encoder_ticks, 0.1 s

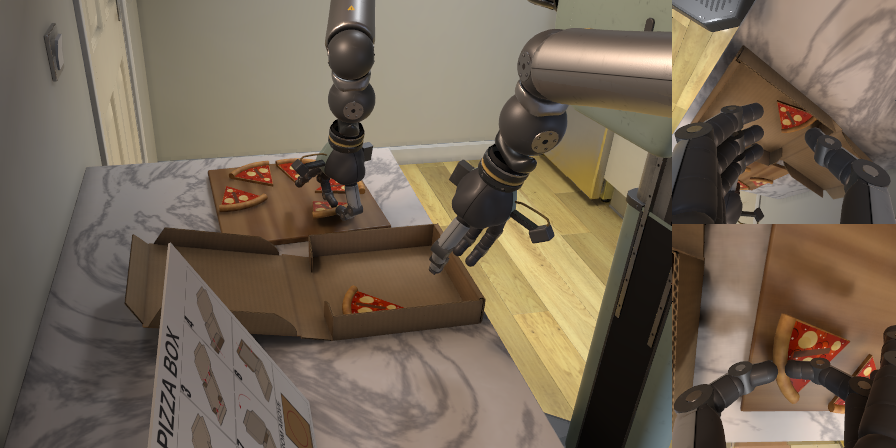R joints 103 39 -127 116 -70 -8 -119, 451 -265 43, 4 -19 -98, 23 -95 19, 5, tips 0 -15 128, 23 94 136, 0 8 130, -23 91 138. L joints 104 40 -109 138 -60 -13 35, 401 70 144, 20 -29 -93, 86 51 3, 40, tips 0 30 145, 23 -28 147, 0 -28 146, -23 -28 147. Torso joints 791. Base. Camera 821 768 667, -29 -81 -51, -94 33 1
3221,2488,603,3370,1254,1955,690,5,0,-15,128,23,94,136,0,8,130,-23,91,138,3235,2499,813,3617,1370,1897,2445,40,0,30,145,23,-28,147,0,-28,146,-23,-28,147,791,0,0,2048

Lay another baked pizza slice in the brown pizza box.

3245,2495,615,3384,1233,1978,700,0,0,-9,126,23,90,139,0,2,126,-23,85,141,3235,2499,813,3617,1370,1897,2445,40,0,30,145,23,-28,147,0,-28,147,-23,-28,147,791,0,0,2048
